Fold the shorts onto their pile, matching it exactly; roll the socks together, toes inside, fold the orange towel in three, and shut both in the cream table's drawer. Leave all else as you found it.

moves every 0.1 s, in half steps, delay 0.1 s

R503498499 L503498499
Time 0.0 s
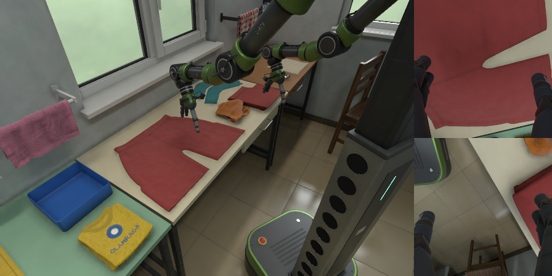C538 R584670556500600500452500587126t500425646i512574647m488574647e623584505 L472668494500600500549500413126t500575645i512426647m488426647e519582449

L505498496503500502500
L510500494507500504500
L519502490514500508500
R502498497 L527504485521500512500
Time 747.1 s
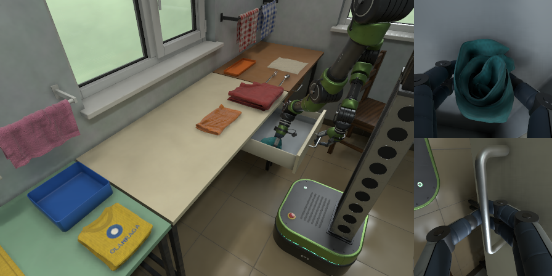C538 R650734532446577535436436542000t500499643i512503645m488503645e701621574 L589738533483598511462504407044t500531646i512470647m488470647e615623481

hold
Lt500503500i500497500m500497500
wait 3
Lt500503500i500497500m500497500
hold
L503498499
hold
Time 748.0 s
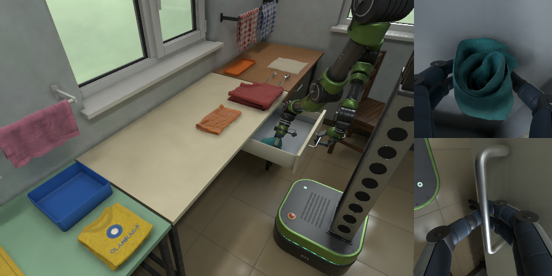C538 R650734532446577535436436542000t500499643i512503645m488503645e701621574 L589738533483598511462504407055t500536646i512465647m488465647e615623481

Lt500503500i500497500m500497500
hold
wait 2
L500498500t500503500i500497500m500497500
hold
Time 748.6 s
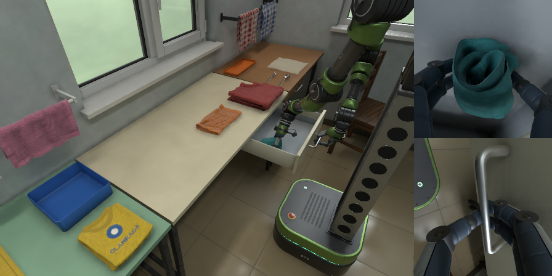C538 R650734532446577535436436542000t500499643i512503645m488503645e701621574 L590738533483598511462504407061t500540646i512462647m488462646e615623481

hold
hold
Lt500503500i500497500m500497500
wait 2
Rt500519488i500479488
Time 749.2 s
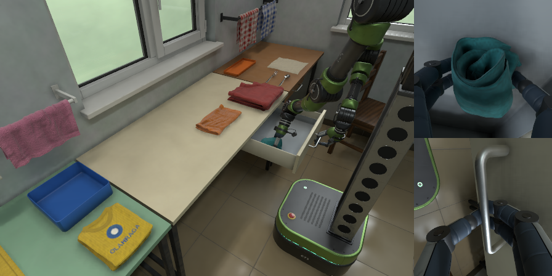C538 R650734532446577535436436542000t500499643i512503645m488503645e701621574 L590738534483598511462504407070t500544646i512457647m488457647e615623481

Lt500503500i500497500m500497500
hold
L503496499
hold
Lt500503500i500497500m500497500
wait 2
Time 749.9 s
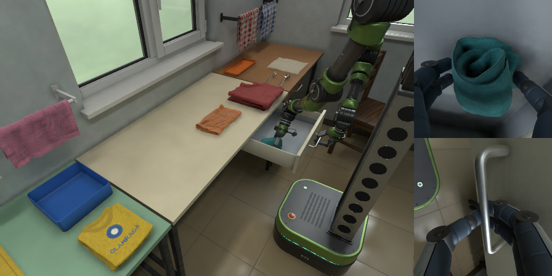C538 R650734532446577535436436542000t500498643i512503645m488503645e701621574 L590738534483598511462504407078t500548646i512453647m488453647e616623481

hold
Lt500502500i500497500m500497500
L501492498
L502482497503500502500t500503500i500497500m500497500
L505468496504500505500i500498500m500498500
L507456492505500507500
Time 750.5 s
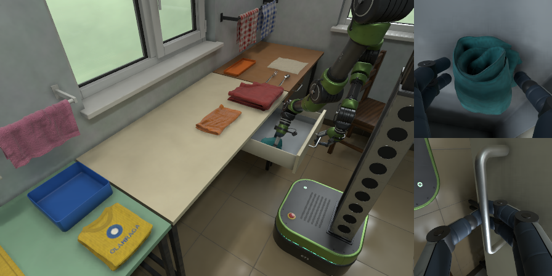C538 R650734532446577535436436543000t500498643i512503645m488503645e701621574 L590736534482598512462504407084t500551646i512450647m488450647e616624479

L508448493507498508500
L508446491508498509500
L508446491507496511500
L508446491509496512500m500501500
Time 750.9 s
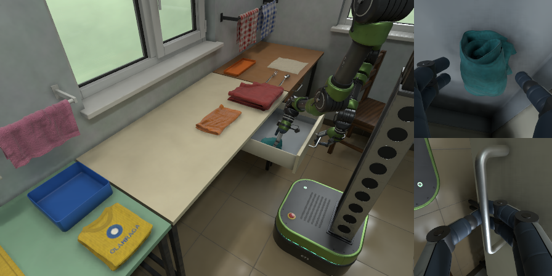C538 R650734532446577535436436542000t500499643i512503645m488503645e701621574 L591728533478596515463506407087t500553646i512449647m488449647e618627468

L507446492509496512500m500501500
L507450492508496509500m500501500
L506466494505498507500m500499500
hold
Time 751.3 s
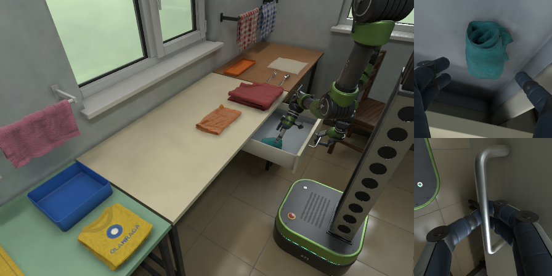C538 R650734532446577535436436542000t500499643i512503645m488503645e701621574 L592718532470593520465508407086t500553646i512449647m488449647e620629459

hold
L501498498502500501500
hold
hold
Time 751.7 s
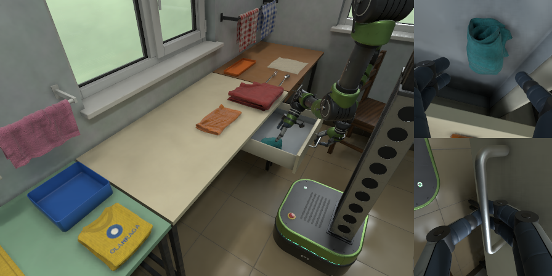C538 R650734532446577535436436542000t500499643i512503645m488503645e701621574 L592716532469593521465509407087t500553646i512449647m488449647e620629457

L502496497500498500500
Rt500514492i500483491m500487494 L499494497t500497500i500503500m500503500
R505496496t500505497i500494497m500495498 L499490497503496499500t500498500i500501500m500501500
Rt500499500i500501500m500501500 L498488496504494500500t500496500i500503500m500504500
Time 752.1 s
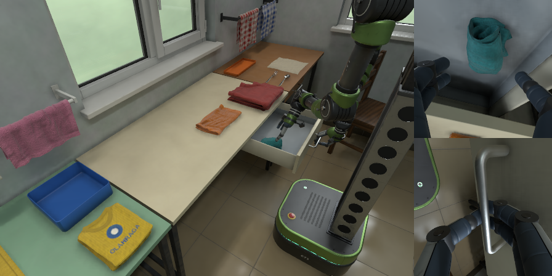C538 R650734532446577535436436542000t500498643i512503645m488503645e701621574 L592716532469593521466509407085t500552646i512450647m488450647e620629457

R506498494t500498500i500502500m500502500 L499484495504492500500t500499500i500501500m500501500
Rt500500499i500499499m500499499 L499480495504490500500t500497500i500503500m500503500
R505498496t500499499i500499499m500500499 L497480494505488499500t500501500i500500499m500501500
R505496496t500497500i500501499m500501499 L495480493507486500500i500500499
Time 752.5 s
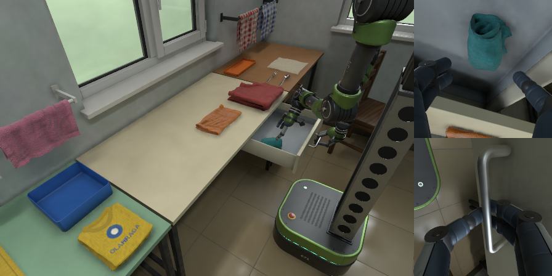C538 R651734531446577535436436542000t500496643i512507646m488507646e700621574 L591712531468592522472512405080t500549646i512452647m488452647e620629455

R507496495t500487501i500511499m500512499 L493478492509484501500t500499500i500501500
R508494493t500493502i500506499m500506499 L493476489509484501500t500501500
R511492493498500499500t500487502i500513499m500514499 L491474488510480499500t500496500i500504501m500503500
R515490495498500496500t500493502i500509500m500509500 L490472485513478498500t500498500i500502500
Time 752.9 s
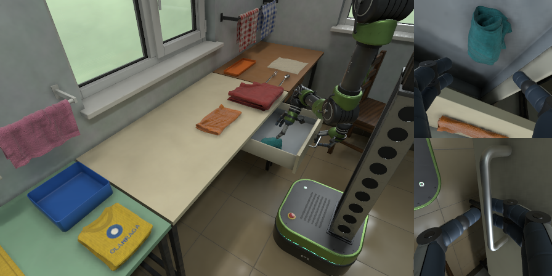C538 R652734531446577535436436543011t500488644i512516646m488515646e699621575 L590709530466591523480517403080t500549646i512453646m488452647e620630452

R524480495495500493500t500491501i500510500m500510500 L487468483515472497500t500495500i500504500m500504500
R530468496494500490500i500507500m500505500 L482466478515468497500t500498500i500501500m500502500
R530458501493500489500t500496500i500501500m500500501 L481468477516466496500t500497500i500503500m500503500
R526454508493500489500i500498501m500497501 L482474476516466496500t500500499i500501500m500501500
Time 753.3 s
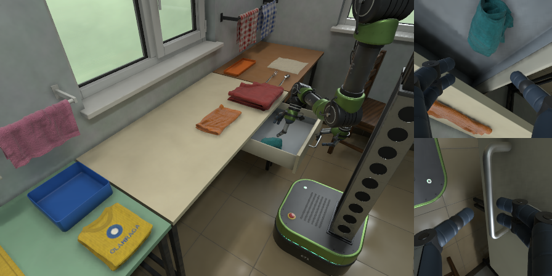C538 R656730530450580533433440545030t500478645i512526646m488526646e699619579 L587703527463590525498526403073t500546646i512456647m488455647e620630447

R520446514491500488500i500496501 L482478476517466494500
R518438517492500486500t500498500m500499500 L483480474517466494500t500499500i500501500m500501500
R513434517494500487500 L482482476517464494500
R510432515493500489500t500497500i500502500m500502500 L483486477517466494500
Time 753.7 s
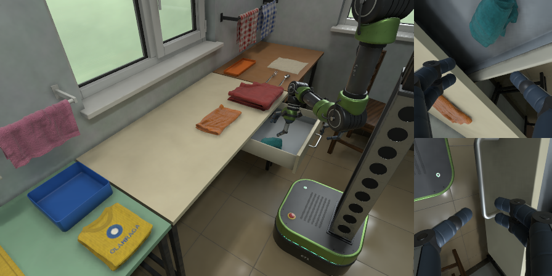C538 R660720533457586528429449548029t500476645i512523647m488523647e708614584 L584699522461588526520536409071t500545645i512457647m488457647e622629442

R497434512 L482490478516468493500t500499500
R483434513t500496500i500504500m500504500 L484494479516470493500
R467438518i500503500 L486494480514470492500t500496500i500503500m500503500
R454442524 L488494484514472492500t500498500i500502500m500502500
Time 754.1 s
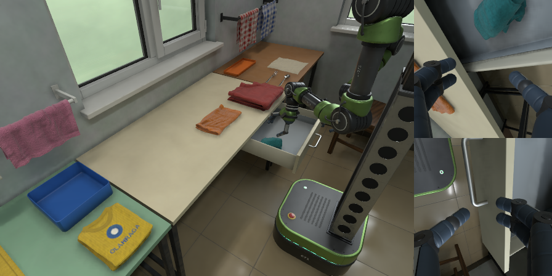C538 R659708535461588525427453549036t500473645i512526647m488526647e726609578 L581698519460587527539543419069t500544645i512457647m488457647e624629438

R445450531t500496500i500504500m500504500 L490496485512472491500t500496500i500503500m500503500
R440462532t500498500i500502500m500502500 L491498488512472491500t500501500i500501500m500501500
R437476533t500496500i500504500m500504500 L493498489511476493500t500501500
R437488533t500498500m500502500 L493500492509482496500t500501500
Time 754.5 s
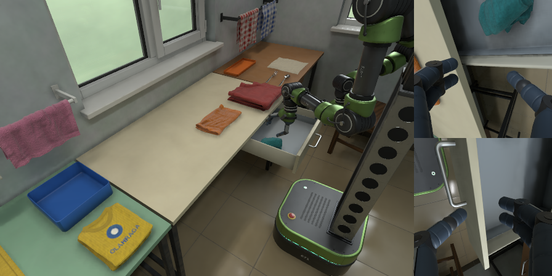C538 R649699541460588525427453549042t500470646i512529647m488529647e737610554 L579697516460588527555546431065t500541646i512460647m488459647e625629436

R436494530t500497500i500504500m500504500 L494500494506488497500
R437496529i500502500m500502500 L496500495505490496500
R433496524t500497500i500503500m500504500 L496500495505490496500t500499500
R431498523m500502500 L497500494504490498500
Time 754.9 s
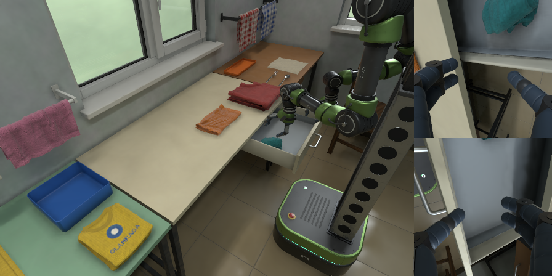C538 R638698546460588526427453549048t500467645i512532647m488532647e731616539 L578697515460588527562548438065t500542646i512460647m488459647e627629434

R428498521t500496500i500504500m500503500 L499500495505490499500i500501500m500501500
R425498522t500498500i500502500 L498498496506488497500
R422498520502500501500t500497500i500503500m500504500 L498498496505488496500
R420498519m500503500 L498500496505490496500t500499500m500501500
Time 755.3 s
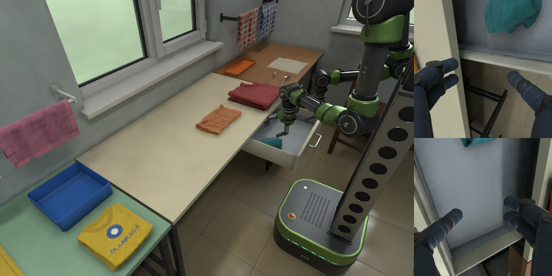C538 R622698551460588526427452549055t500464645i512535647m488535647e716623536 L577697514460587527568548445064t500541646i512460647m488460647e628628434

R423498518t500497500i500503500m500503500 L499500497504490498500
R427498515 L499500497504490498500
R438498511t500498500i500503500m500502500 L500498500504492498500
R454498508i500502500
